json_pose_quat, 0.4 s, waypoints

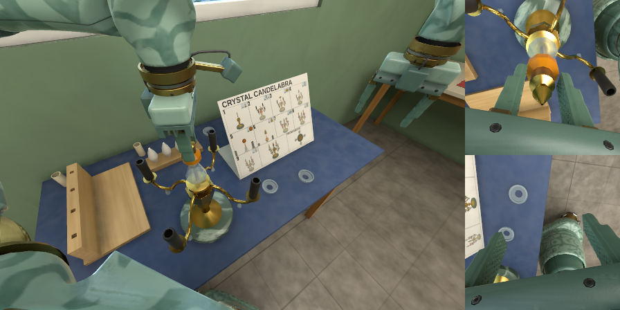R 608 -185 321, 0 0 -100, -29 -96 0, 87. L 339 187 329, 0 0 -100, -90 -43 0, 36. Base. Head 21 48. Camera 152 28 562, 63 24 -74, 36 -93 0
{"right": {"position": [0.608, -0.185, 0.321], "rotation": [0.002, 0.989, -0.149, 0.000], "gripper": 0.087}, "left": {"position": [0.339, 0.187, 0.329], "rotation": [0.000, -0.846, 0.534, 0.000], "gripper": 0.036}, "base": [0.000, 0.000, 0.000], "head": [0.363, 0.837]}

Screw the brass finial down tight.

{"left": {"position": [0.339, 0.188, 0.329], "rotation": [-0.001, -0.993, 0.115, 0.001]}}
